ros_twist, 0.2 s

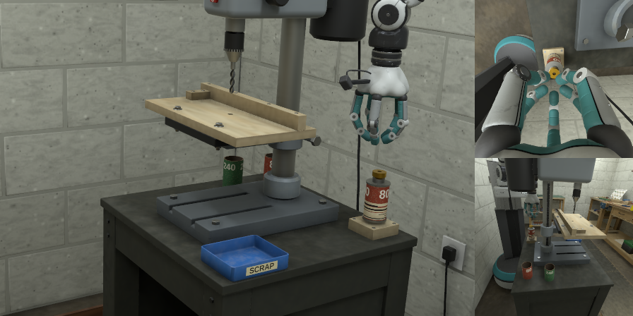R 456 126 214, 0 -1 -100, 24 -97 1, 24, tips 0 -24 145, 18 -5 143, 11 15 143, -11 15 143, -18 -5 143. Camera -208 1484 575, 58 -77 -28, -79 -61 5

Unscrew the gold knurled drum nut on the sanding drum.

twist: {linear: {x: -0.004, y: 0.001, z: -0.021}, angular: {x: 0.01, y: 0.03, z: 0.00}}
gripper: {position: 0.022}
thumb: {thumb_x: 0.000, thumb_y: -0.015, thumb_z: 0.012}
index: {index_x: 0.049, index_y: -0.014, index_z: 0.019}
middle: {middle_x: 0.029, middle_y: 0.043, middle_z: 0.019}
ring: {ring_x: -0.027, ring_y: 0.043, ring_z: 0.019}
little: {little_x: -0.047, little_y: -0.019, little_z: 0.019}
